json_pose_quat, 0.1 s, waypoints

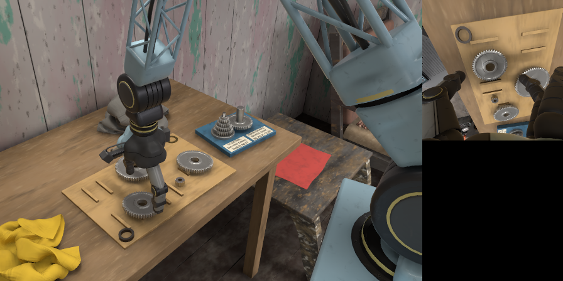R 609 -138 839, 10 -4 -99, 88 -47 11, 118, tips 0 -72 176, 30 124 158, 0 70 178, -30 125 157. Camera 170 457 1483, 33 -75 -57, -90 -44 5
{"arm": {"position": [0.609, -0.138, 0.839], "rotation": [0.044, 0.856, 0.514, 0.031], "gripper": 0.118, "thumb": [0.000, -0.072, 0.176], "index": [0.030, 0.124, 0.158], "middle": [0.000, 0.070, 0.178], "ring": [-0.030, 0.125, 0.157]}}

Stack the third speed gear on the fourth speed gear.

{"arm": {"position": [0.612, -0.129, 0.832], "rotation": [0.003, 0.858, 0.513, 0.004], "gripper": 0.119, "thumb": [0.000, -0.073, 0.177], "index": [0.030, 0.125, 0.157], "middle": [0.000, 0.070, 0.179], "ring": [-0.030, 0.124, 0.157]}}
